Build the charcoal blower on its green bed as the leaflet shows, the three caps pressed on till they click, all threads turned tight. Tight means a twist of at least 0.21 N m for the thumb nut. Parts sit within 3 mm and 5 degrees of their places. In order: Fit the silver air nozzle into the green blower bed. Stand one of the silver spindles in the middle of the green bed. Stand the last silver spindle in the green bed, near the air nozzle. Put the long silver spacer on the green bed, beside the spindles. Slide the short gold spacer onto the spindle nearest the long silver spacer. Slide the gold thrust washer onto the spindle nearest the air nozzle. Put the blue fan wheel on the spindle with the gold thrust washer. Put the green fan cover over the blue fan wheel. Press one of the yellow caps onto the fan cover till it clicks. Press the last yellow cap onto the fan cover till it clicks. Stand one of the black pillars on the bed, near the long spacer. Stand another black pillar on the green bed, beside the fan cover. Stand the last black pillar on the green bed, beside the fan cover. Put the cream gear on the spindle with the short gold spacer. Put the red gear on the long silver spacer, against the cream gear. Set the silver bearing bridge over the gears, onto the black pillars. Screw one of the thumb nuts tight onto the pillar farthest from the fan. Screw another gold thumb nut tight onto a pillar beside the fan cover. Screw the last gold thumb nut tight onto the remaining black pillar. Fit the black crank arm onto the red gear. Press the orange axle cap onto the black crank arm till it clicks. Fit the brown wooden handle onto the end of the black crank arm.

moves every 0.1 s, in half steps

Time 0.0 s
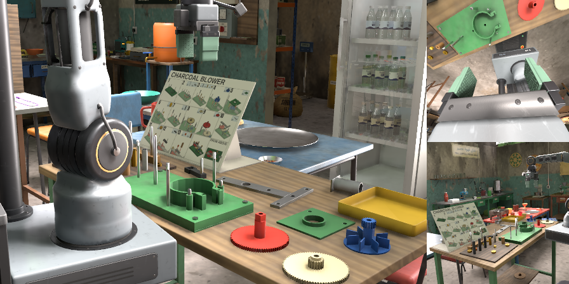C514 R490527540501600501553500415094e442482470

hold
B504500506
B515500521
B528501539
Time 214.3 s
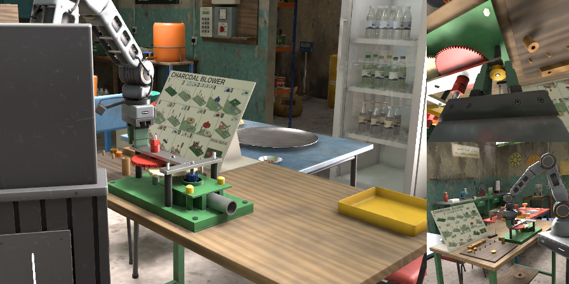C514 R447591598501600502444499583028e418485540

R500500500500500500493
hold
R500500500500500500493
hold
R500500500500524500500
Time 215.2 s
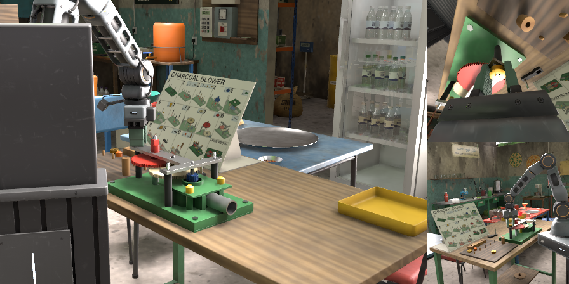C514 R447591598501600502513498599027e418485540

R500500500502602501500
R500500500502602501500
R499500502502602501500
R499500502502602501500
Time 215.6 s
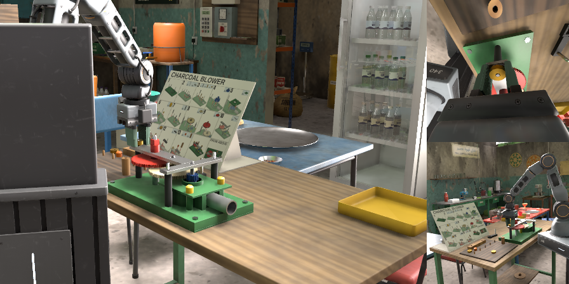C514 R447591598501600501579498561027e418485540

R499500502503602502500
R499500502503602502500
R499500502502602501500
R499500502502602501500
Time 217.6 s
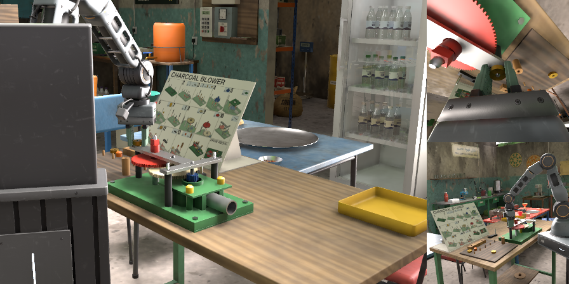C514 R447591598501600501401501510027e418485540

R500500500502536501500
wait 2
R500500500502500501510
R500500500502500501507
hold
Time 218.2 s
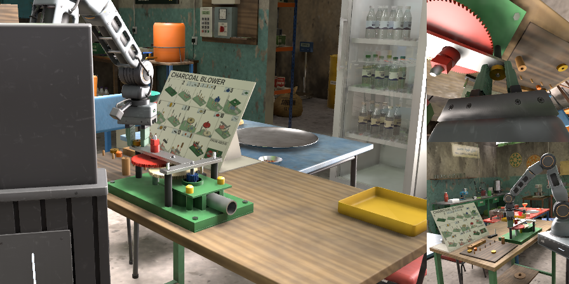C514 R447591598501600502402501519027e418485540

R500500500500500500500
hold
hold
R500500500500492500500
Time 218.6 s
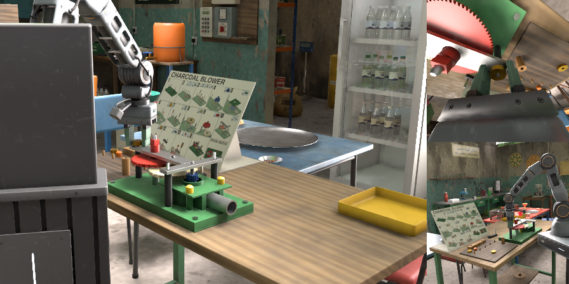C514 R447591598501600502402501518034e418485540

R500500500500456500500
R499500502500418500500
R499500502500402500500
R500500500500398500500
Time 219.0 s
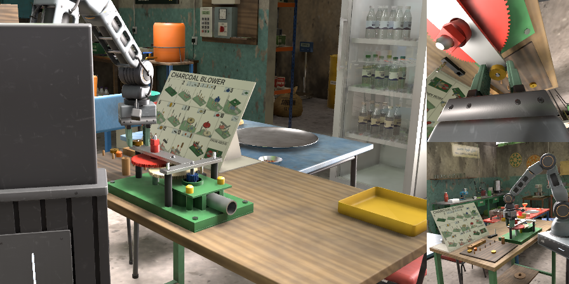C514 R447591598501600502409501458034e418485540

R500500500499398497500
R500500500499398497500
R498500499500398500500
R500500500500400500500
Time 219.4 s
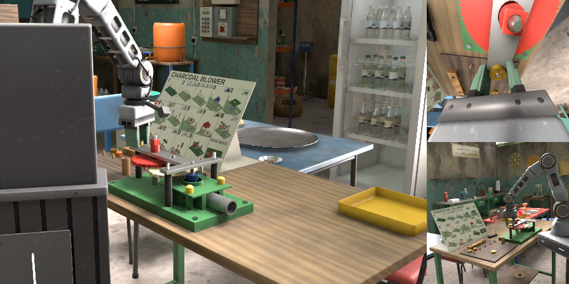C514 R446591598501600502465502406034e418485540

R500500500498400499500
R500500500498398499500
R501500498500398500500
R501498498501398498500
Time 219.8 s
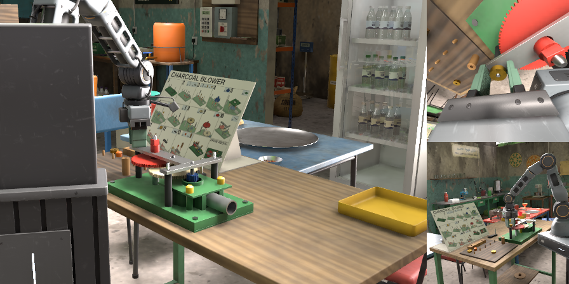C514 R447591598501600502542501409034e418485540

R500498500501398498500
R500500500498398499500
R500502500498398499500
R500500500500398500500
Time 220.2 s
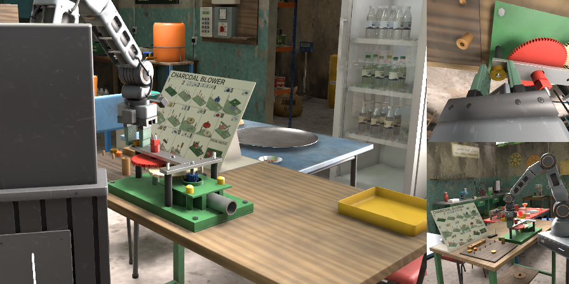C514 R447591598501600502594500466034e418485540

R500500500501400498500
R501500498499400497500
R500500500498398499500
R500500500500406500500
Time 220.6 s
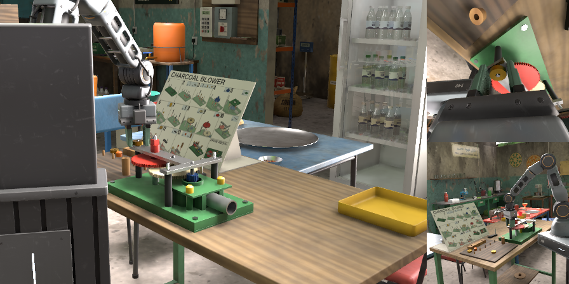C514 R447591598501600502591499541034e418485540

R500500500501442498500
hold
R500500500500498500500
R500500500500500500493
hold
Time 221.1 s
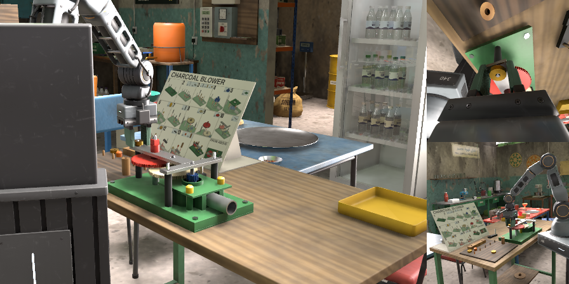C514 R447591598501600502583498556034e418485540

R500500500
hold
R500500500499500502493
R500500500499500502493
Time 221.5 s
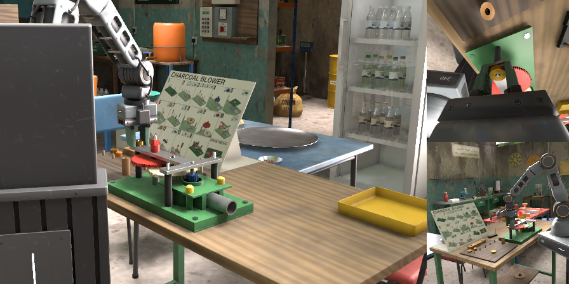C514 R447591598501600502583498556027e418485540

R500500500500500500500
R500500500500500500493
R500500500500506500500
R500500500500542500500
R500500500500578500500
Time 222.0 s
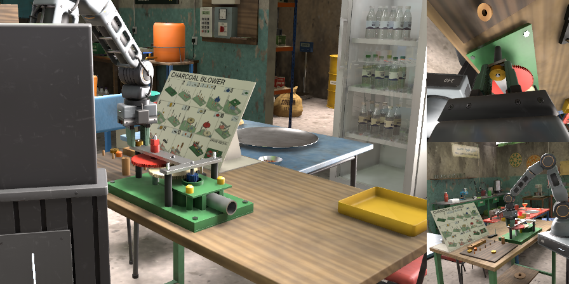C514 R447591598501600502590498544027e418485540

R500500500500594500500
R500500500502596501500
R500500500501596503500
R500500500501596503500
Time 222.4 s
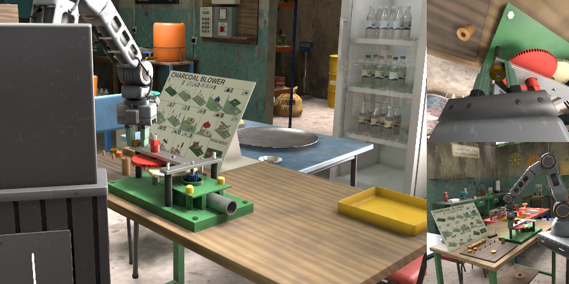C514 R447591598501600502596499473027e418485540

R500500500501596503500
R499500502501596503500
R499500502502596501500
R499500502502598501500
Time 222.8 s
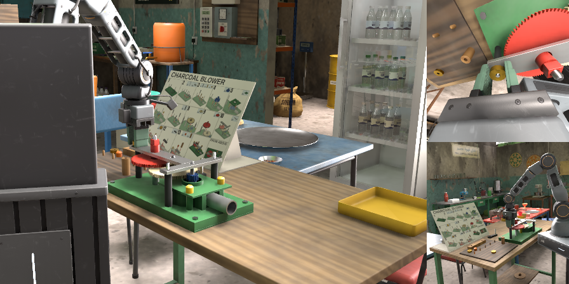C514 R447591598501600501552500415027e418485540

R499500502503598502500
R499500502503596502500
R499500502503596502500
R499500502502598501500
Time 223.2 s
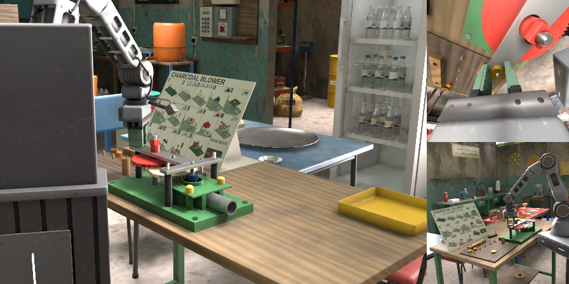C514 R447591598501600501482502402027e418485540

R499500502502598501500
R501500503502592501500
R502500501502560501500
R502500501500522500493
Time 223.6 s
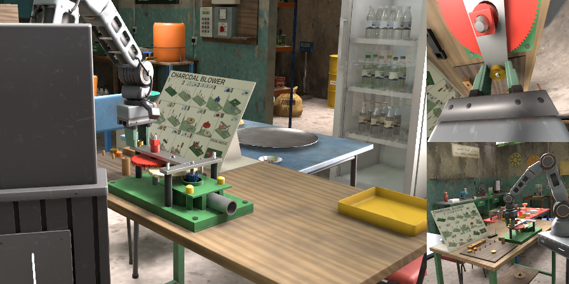C514 R447591598501600502429502430029e418485540

R500500500500504500493
hold
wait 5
R500500500501500498510
R500500500501500498507
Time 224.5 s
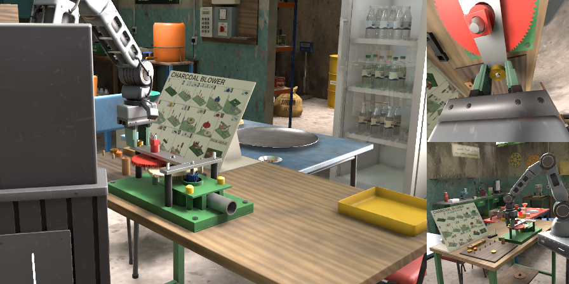C514 R447591598501600502427502431029e418485540

R500500500500500500500
hold
hold
hold
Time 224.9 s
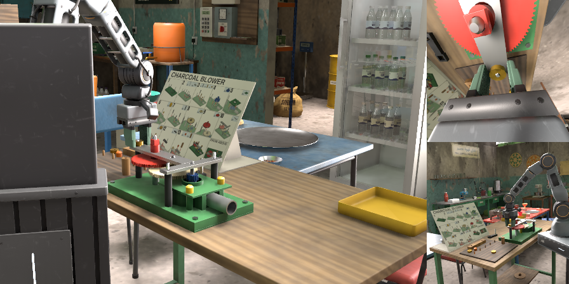C514 R447591598501600502427502431036e418485540

hold
hold
R500480500
R495464504500498500511
R471466524500488500500
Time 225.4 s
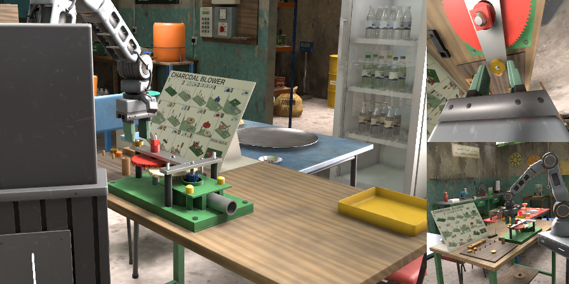C514 R445586599501600502428502430036e417484538

R446482548500476500500
R435500555500470500500
R438514552499468502500
R442520550499466502500
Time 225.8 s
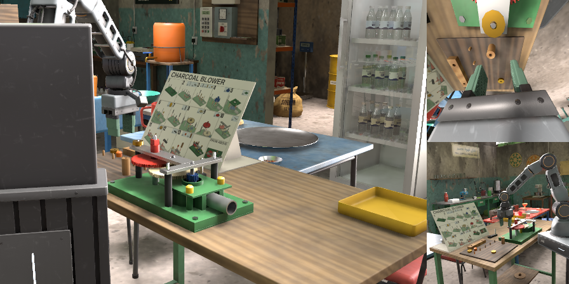C514 R432587611500600501447501416047e415485543

R444524549499466502500
R447524546500466500500
R448524544500466500500
R448524544499466502500
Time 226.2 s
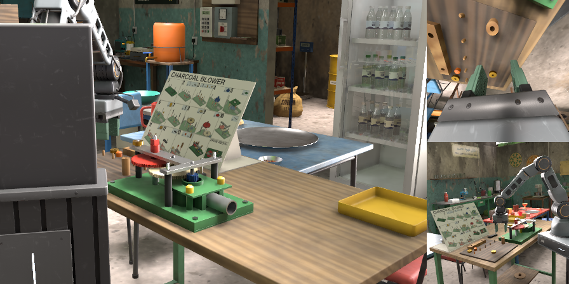C514 R419592621500600501471501404047e412489553

R447524546499466502500
R443526548500466500500
R440530549500466500500
R442538550502470501500
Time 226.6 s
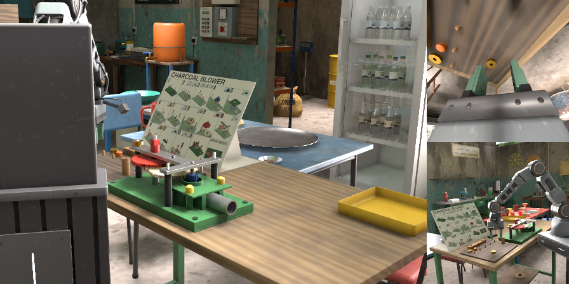C514 R406599632500600500497500400047e408495564

R447542546502474501500
R465538529500484500500
R488530511
R499516502
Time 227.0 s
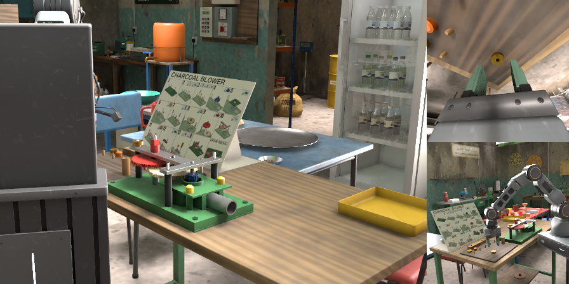C514 R400606637501600500506500400047e405501572

R502506501
hold
hold
hold
R498514499500504500500
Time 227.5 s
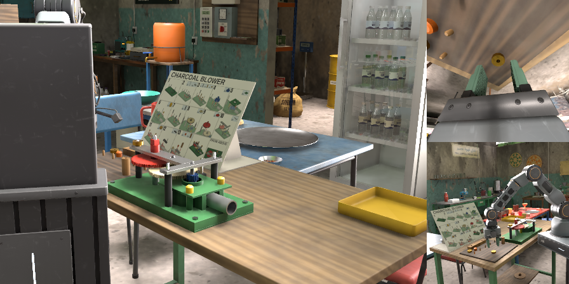C514 R400607637500600500506500400047e405502572

R498530499500506500500
R500540500500506500500
R500542500500504500500
R500532500502502501500
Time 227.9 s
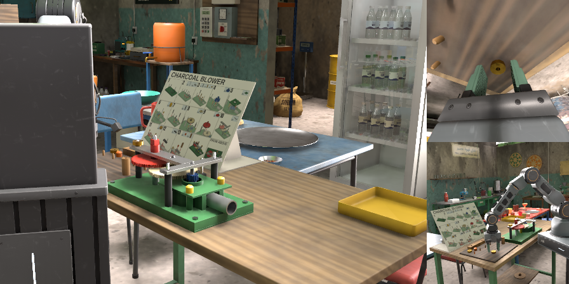C514 R400615637500600500502500400047e404505576

R500520500
hold
hold
R500500500500500500494
hold
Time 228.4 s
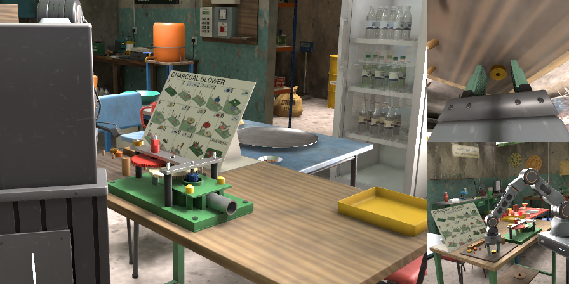C514 R400617637500600500502500400047e404507577

hold
hold
hold
R500500500500500500494
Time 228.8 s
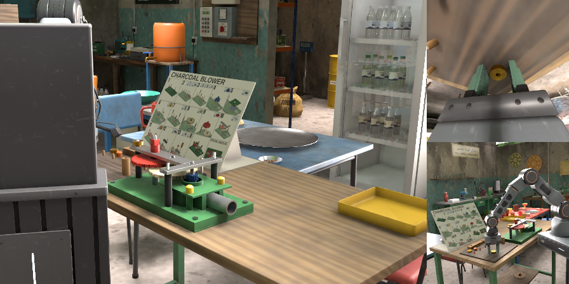C514 R400617637500600500502500400037e404507577

hold
R500500500500500500494
hold
R500500500500500500494
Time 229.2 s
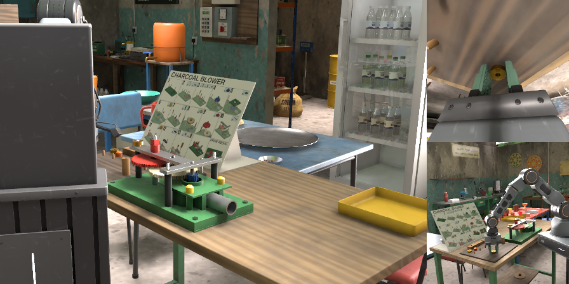C514 R400617637500600500502500400029e404507577

hold
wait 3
R500478500500498500500
R505454496500492500500
R520430485500472500500
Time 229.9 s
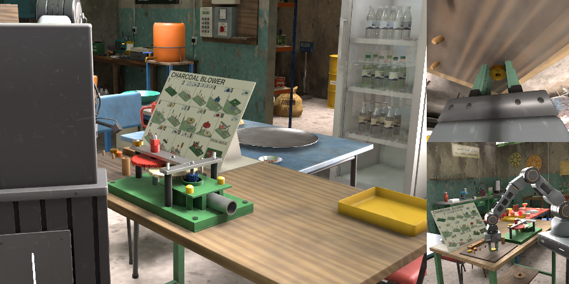C514 R400613637500600501505501400029e405504575

R537418474499454502500
R556424461499442502500
R572438452500434500500
R579452448498430499500
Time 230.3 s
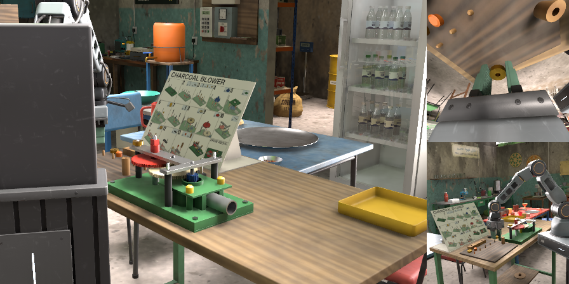C514 R412596629499600501545501411029e410494561

R582462445498426499500
R582470445497424501500
R579474445497424501500
R577476448500424500500
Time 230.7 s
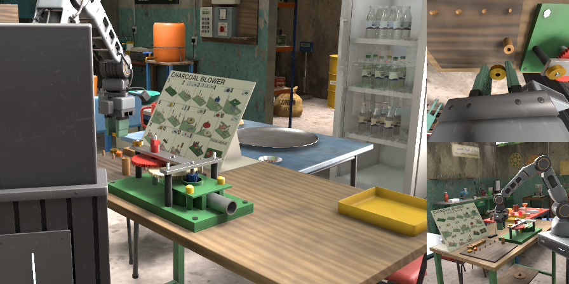C514 R430589617499600499587500450029e415488550

R577476448500424500500
R576476450498424499500
R574476452498424499500
R573476450500424500500
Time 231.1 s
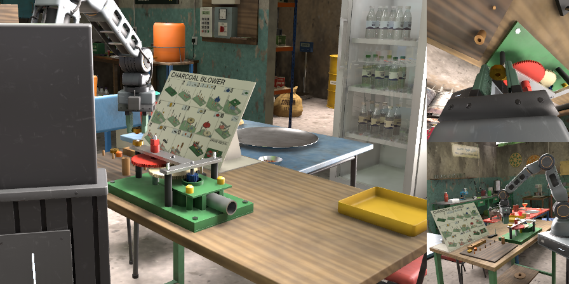C514 R447584606500600499600500506029e418485542

R574476449500424500500
R576476450500424500500
R576476450498424499500
R579474448499424497500
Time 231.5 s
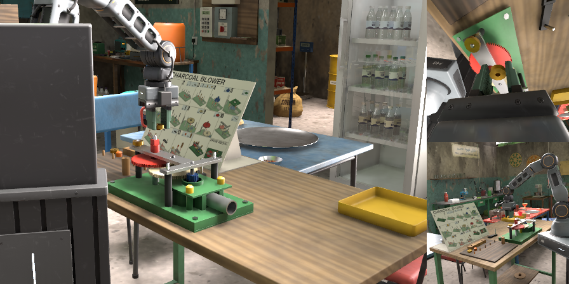C514 R463578594501600499580500560029e420484536

R581474446500424500500
R583474446500424500500
R586474442501424498500
R588478442501428498500
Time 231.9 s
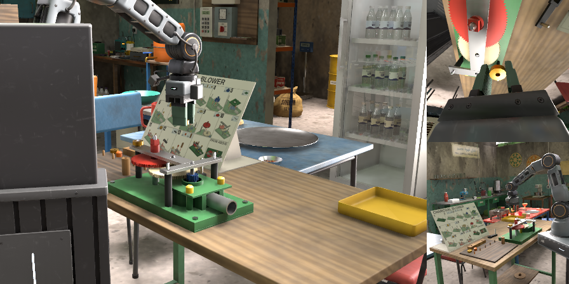C514 R482572582501600500533499594029e423484533

R588490442498434499500
R578520449498442499500
R562546460501452498500
R537550477501472498500
